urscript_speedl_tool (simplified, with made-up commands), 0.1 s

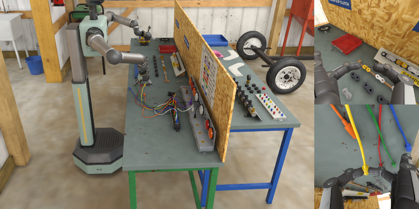R -95 1000 2088, 6 89 46, -95 -9 30, 8, tips 0 -15 128, 23 87 141, 0 10 131, -23 86 142. L -16 830 2804, 70 47 54, 61 -1 -79, 25, tips 0 23 129, 23 -102 129, 0 -20 131, -23 -103 129. Base. Camera 1057, 0 49 87, 100 0 0

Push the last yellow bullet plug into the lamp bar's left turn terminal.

right: speedl(in_tool([0.000, 0.000, 0.000, 0.00, 0.00, 0.00]), a=5)
right: rq_move(255)
right: set_thumb([0.000, 0.000, 0.000])
right: set_index([0.000, 0.000, 0.000])
right: set_middle([0.000, 0.000, 0.000])
right: set_ring([0.000, 0.000, 0.000])
left: speedl(in_tool([0.000, 0.000, 0.000, 0.00, 0.00, 0.00]), a=5)
left: rq_move(204)
left: set_thumb([0.000, 0.000, 0.000])
left: set_index([0.000, 0.000, 0.000])
left: set_middle([0.000, 0.000, 0.000])
left: set_ring([0.000, 0.000, 0.000])
set_base([0.000, 0.000, 0.00])
